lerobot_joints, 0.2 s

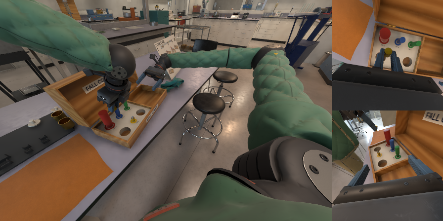R joints 101 60 -107 105 164 -70 -92, 673 -210 142, -41 84 -36, 90 44 0, 110. L joints 136 15 -117 130 102 -76 141, 532 -20 166, 34 28 -90, 63 -78 -1, 19. Torso joints 449. Base. Head -29 43. Camera 134 -44 463, 64 -35 -68, -48 -88 0
{"right_j1.pos": 101.0, "right_j2.pos": 60.3, "right_j3.pos": -106.8, "right_j4.pos": 104.9, "right_j5.pos": 163.6, "right_j6.pos": -70.4, "right_j7.pos": -91.8, "right_grip.pos": 100, "left_j1.pos": 135.9, "left_j2.pos": 15.1, "left_j3.pos": -116.5, "left_j4.pos": 129.9, "left_j5.pos": 102.3, "left_j6.pos": -76.0, "left_j7.pos": 141.0, "left_grip.pos": 17, "t1.pos": 448.9, "forward.pos": 0.0, "left.pos": 0.0, "turn_left.pos": 0.0, "pan.pos": -28.7, "tilt.pos": 42.6}

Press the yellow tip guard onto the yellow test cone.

{"right_j1.pos": 101.1, "right_j2.pos": 60.3, "right_j3.pos": -106.8, "right_j4.pos": 104.9, "right_j5.pos": 163.6, "right_j6.pos": -70.3, "right_j7.pos": -91.7, "right_grip.pos": 100, "left_j1.pos": 137.3, "left_j2.pos": 6.6, "left_j3.pos": -118.2, "left_j4.pos": 128.5, "left_j5.pos": 98.5, "left_j6.pos": -78.6, "left_j7.pos": 147.5, "left_grip.pos": 0, "t1.pos": 448.6, "forward.pos": 0.0, "left.pos": 0.0, "turn_left.pos": 0.0, "pan.pos": -28.7, "tilt.pos": 42.6}
